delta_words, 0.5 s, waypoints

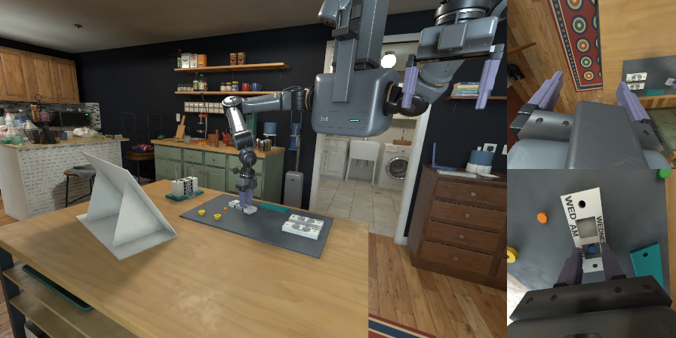R -17 389 983, 0 100 0, 65 0 76, 34. L 336 -38 432, 0 100 0, -73 0 69, 94. Base. Camera 432, 1 23 97, 100 -5 0

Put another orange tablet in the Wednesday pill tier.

R left 80 up 9 near 6 L right 0 B500500500
